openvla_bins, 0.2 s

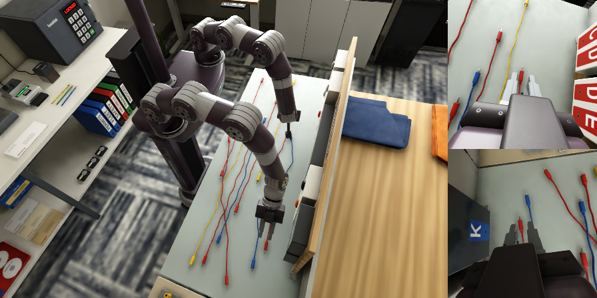R 152 310 923, -11 94 32, -95 -19 23, 23. L 312 -163 1204, 28 -12 95, 95 19 -26, 23. Base. Camera 1031, -12 -54 -84

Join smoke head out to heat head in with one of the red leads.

128 129 129 128 128 127 62 128 128 129 128 128 128 63 128 128 128
